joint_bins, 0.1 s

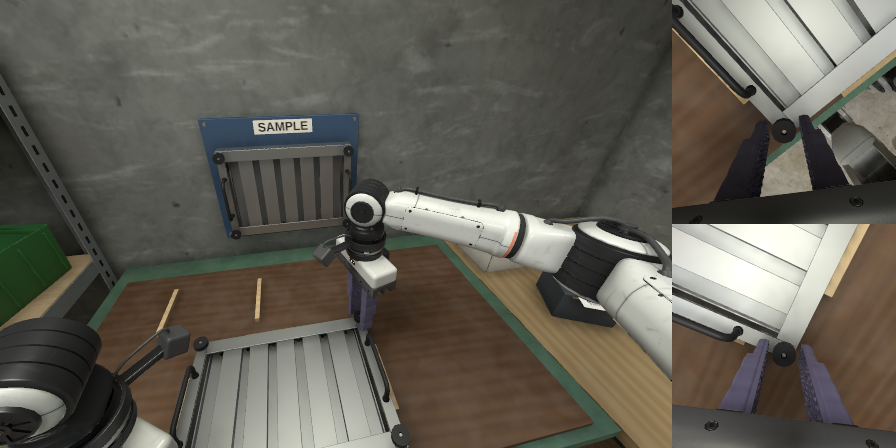R joints 81 36 -80 91 82 -94 -47, 503 -175 61, 0 0 -100, 98 20 0, 34. L joints 97 45 -102 132 89 -81 50, 318 149 60, 0 -1 -100, -60 -80 1, 34. Torso joints 395. Base. Camera 157 -25 507, 82 -24 -52, -28 -96 0

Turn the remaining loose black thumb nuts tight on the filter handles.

128 128 127 128 128 129 85 68 128 127 128 127 128 128 173 69 128 128 128 128
